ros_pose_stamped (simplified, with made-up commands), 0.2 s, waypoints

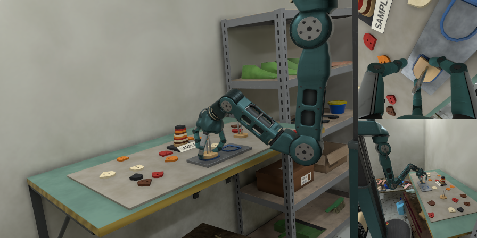R 459 94 46, 38 0 -93, -93 2 -38, 56, tips 0 -34 151, 33 19 152, -33 19 152. Base. Camera -428 905 409, 77 -61 -20, -64 -76 -11
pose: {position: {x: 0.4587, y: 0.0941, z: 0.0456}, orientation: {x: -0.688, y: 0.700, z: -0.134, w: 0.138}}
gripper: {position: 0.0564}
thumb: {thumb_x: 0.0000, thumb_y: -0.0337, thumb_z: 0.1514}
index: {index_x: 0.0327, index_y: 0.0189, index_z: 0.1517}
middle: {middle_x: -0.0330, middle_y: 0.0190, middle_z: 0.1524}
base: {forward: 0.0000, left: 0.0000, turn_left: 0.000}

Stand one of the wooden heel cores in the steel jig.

pose: {position: {x: 0.4585, y: 0.0943, z: 0.0455}, orientation: {x: -0.688, y: 0.700, z: -0.133, w: 0.138}}
gripper: {position: 0.0415}
thumb: {thumb_x: 0.0000, thumb_y: -0.0357, thumb_z: 0.1514}
index: {index_x: 0.0277, index_y: 0.0159, index_z: 0.1507}
middle: {middle_x: -0.0280, middle_y: 0.0161, middle_z: 0.1504}
base: {forward: 0.0000, left: 0.0000, turn_left: -0.001}
